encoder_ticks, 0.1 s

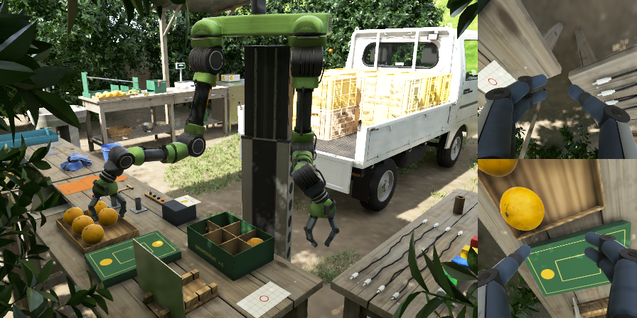R joints 18 12 88 -15 -63 -157, 569 -406 962, -1 0 -100, -78 63 1, 75, tips 0 -47 146, 12 46 147, -12 46 146. L joints 17 -11 109 -37 -94 -74, 403 380 938, 26 4 -96, -51 85 -10, 29, tips 0 24 145, 12 -23 147, -12 -22 146. Torso joints 783. Base. Camera 1523 578 1590, -87 -39 -30, -41 91 -1
2253,2182,3051,1880,1330,263,75,0,-47,146,12,46,147,-12,46,146,2236,1926,3288,1631,978,1207,29,0,24,145,12,-23,147,-12,-22,146,783,0,0,2048

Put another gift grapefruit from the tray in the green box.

2317,2254,2913,1854,1394,310,75,0,-46,146,12,45,147,-12,46,146,2236,1925,3288,1631,978,1207,30,0,24,145,12,-23,146,-12,-22,146,783,0,0,2048
